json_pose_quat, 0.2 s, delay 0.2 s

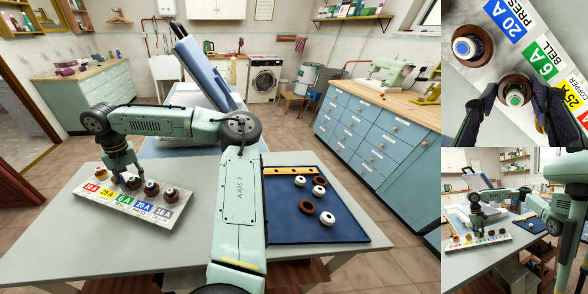R 626 307 65, 0 0 -100, -48 87 0, 49. Base. Camera 243 -1 504, 80 -1 -60, -1 -100 0
{"arm": {"position": [0.626, 0.307, 0.065], "rotation": [0.001, 0.250, -0.968, -0.001], "gripper": 0.049}, "base": [0.000, 0.000, 0.000]}

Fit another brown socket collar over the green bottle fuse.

{"arm": {"position": [0.626, 0.307, 0.063], "gripper": 0.059}}
